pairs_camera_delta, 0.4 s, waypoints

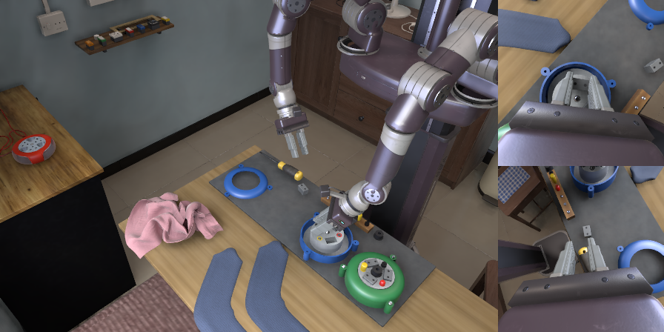R 165 -44 1320, 28 95 12, -89 31 -34, 27. L 198 170 1165, -53 51 67, 29 -64 71, 31. Base. Camera 976, 0 -75 -67

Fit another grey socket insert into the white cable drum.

R: position x=+0 y=+0 z=+0 | L: position x=+0 y=+0 z=+0 grip=+15 | base forward=+0 left=+0 turn_left=+0.0
